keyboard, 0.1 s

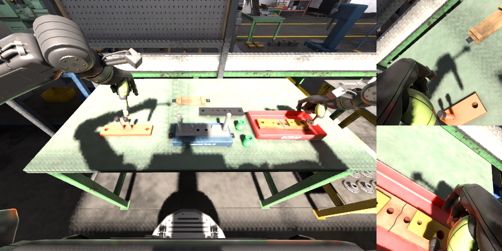R 491 381 390, -10 99 0, 3 1 100, 31, tips 16 15 107, 16 79 108, 6 44 74, -10 40 66, -21 39 60. L -194 264 349, 0 100 0, 1 0 -100, 70, tips 15 12 123, 15 -101 125, 6 -44 74, -10 -40 66, -21 -39 60. Base. Head 0 48. Camera 438, 0 74 67, 100 0 0

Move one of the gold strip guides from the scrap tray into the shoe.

R> a1 f9 e1 L> x1
